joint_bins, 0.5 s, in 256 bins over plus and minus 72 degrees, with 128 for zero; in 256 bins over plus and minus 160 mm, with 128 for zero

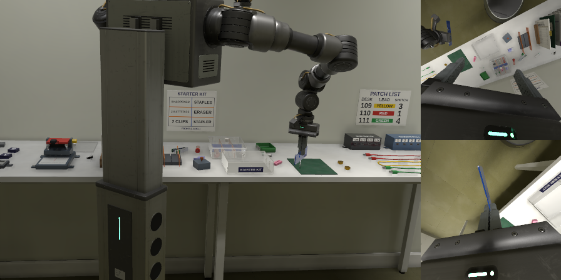R joints 78 47 -112 94 -60 -10 134, 482 -371 944, 0 0 -100, -4 100 0, 1. L joints 135 -12 -110 83 -64 47 -171, 453 -79 1359, 0 0 -100, 0 100 0, 110. Torso joints 931. Base. Camera -1129 -885 1431, 83 49 -27, 51 -86 4

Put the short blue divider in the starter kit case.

128 128 128 128 128 128 128 0 128 128 128 127 128 128 128 255 128 128 128 158
